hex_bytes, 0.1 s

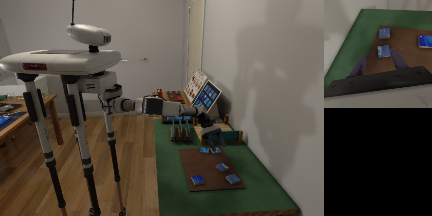R 302 617 929, 39 67 -64, -86 1 -51, 65. Base. Camera 725, -1 38 93, 100 2 0

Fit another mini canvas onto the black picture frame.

7F78248CB7C1800827687800800800
